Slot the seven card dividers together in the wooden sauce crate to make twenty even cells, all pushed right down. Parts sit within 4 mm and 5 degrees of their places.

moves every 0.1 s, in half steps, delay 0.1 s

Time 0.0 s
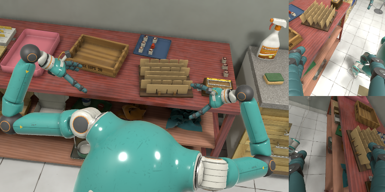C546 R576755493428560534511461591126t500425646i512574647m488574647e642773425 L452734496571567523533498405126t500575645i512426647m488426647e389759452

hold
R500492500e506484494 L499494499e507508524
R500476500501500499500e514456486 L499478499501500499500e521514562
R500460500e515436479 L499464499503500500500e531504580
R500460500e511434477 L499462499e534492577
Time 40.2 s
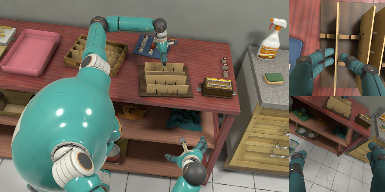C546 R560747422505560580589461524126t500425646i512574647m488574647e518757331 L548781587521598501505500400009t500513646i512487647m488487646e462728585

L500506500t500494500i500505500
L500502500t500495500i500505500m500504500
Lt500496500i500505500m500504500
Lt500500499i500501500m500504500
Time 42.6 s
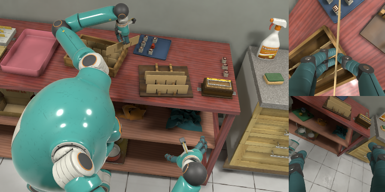C546 R560747422505560580589461524126t500425646i512574647m488574647e518757331 L485759601502596529566521428000t500507645i512493647m488493646e415727568

L394500526497466497500
L394500526496466493500
L393498527493466490500
L394500526491468489500
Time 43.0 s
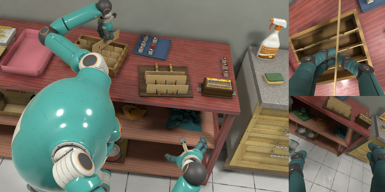C546 R560747422505560580589460524126t500425646i512574647m488574647e518757331 L458759608500597525585513449000t500507645i512493647m488493646e403730556

L396502524493468487500
L398504524494468489500e471518455
L413510521498472493500e481518468
L432516518500478497500
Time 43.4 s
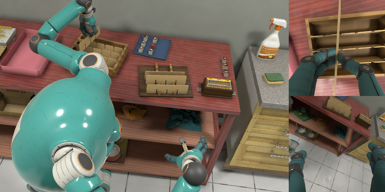C546 R560747422505560580589461524126t500425646i512574647m488574647e518757331 L440760612502598522594505467000t500507645i512493647m488493646e397733546

L459520510500486500500
L480520506500494500500
L494512503500498500500
hold
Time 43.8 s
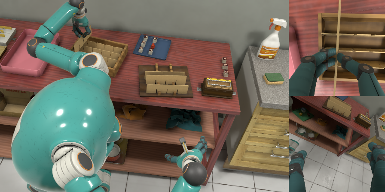C546 R560747422505560580589461524126t500425646i512574647m488574647e518757331 L434764613502598521596504473000t500507645i512493647m488493646e395735544

Lt500478487i500521489
hold
hold
L501500499501498501500
L501502499503498503500
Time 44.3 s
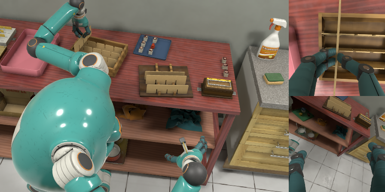C546 R560747422505560580589461524126t500425646i512574647m488574647e518757331 L434764613500598522596505474000t500507645i512493647m488493646e395735544

L501504499501498504500
L503504497501496504500
L501506499
L499512499
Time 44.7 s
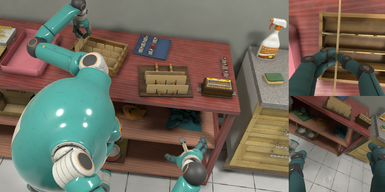C546 R560747422505560580589461524126t500425646i512574647m488574647e518757331 L434765613498597523597508476000t500507645i512493647m488493646e395735543

L500516500
L500520500
L500522500
L500522500
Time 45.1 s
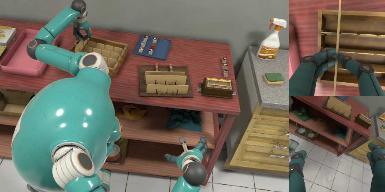C546 R560747422505560580589461524126t500425646i512574647m488574647e518757331 L434770613498597523597508476000t500507645i512493647m488493646e395737543

L500522500
L500526500
L501528501e503522497
L501528501
